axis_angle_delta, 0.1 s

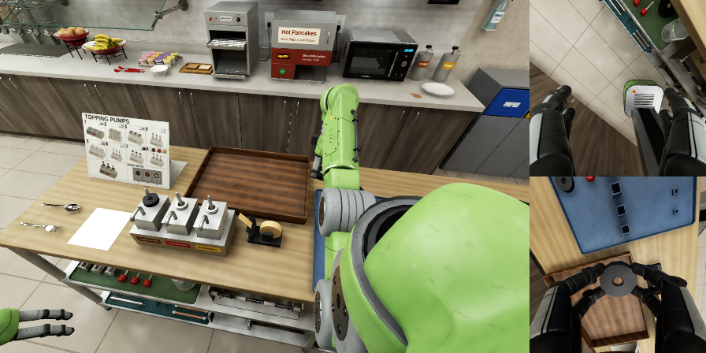R 448 -528 260, 0 0 -100, -52 86 0, 33, tips 19 -24 146, 18 25 146, -18 26 146, -18 -25 146. L 470 317 189, 0 0 -100, 0 -100 0, 126, tips 18 74 147, 18 -74 147, -18 -74 147, -18 74 147. Base. Head -35 45. Camera 101 -48 799, 58 -41 -71, -57 -82 0

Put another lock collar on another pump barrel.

right position: 3.9 5.3 0.0; rotation: 0.02 -0.01 1.00 22.0; gripper: 1.9; thumb: -0.1 2.4 -0.9; index: 0.2 -3.3 -1.4; middle: 0.2 -3.2 -1.3; ring: 0.2 3.2 -1.4
left position: -0.1 0.0 0.0; rotation: -0.99 -0.04 -0.10 0.1
base: 0.0 0.0 0.0
